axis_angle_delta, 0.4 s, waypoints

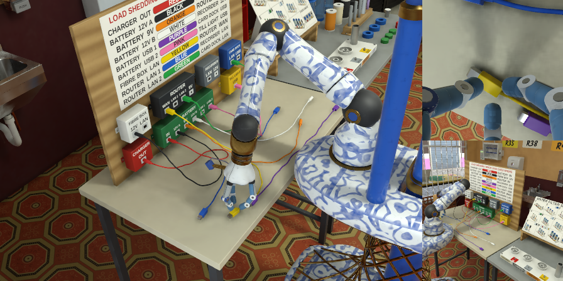R 286 337 34, 2 23 -97, -14 -96 -23, 22, tips 0 -19 147, 17 10 147, -16 9 146. Base. Camera -273 1089 975, 52 -61 -60, -80 -60 -8

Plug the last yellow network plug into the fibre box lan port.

position: -0.1 0.1 -0.6; rotation: 0.20 -0.09 -0.98 0.5; gripper: 2.2; thumb: 0.0 0.0 0.0; index: 0.0 0.0 0.0; middle: 0.0 0.0 0.1
base: 0.0 0.0 0.0
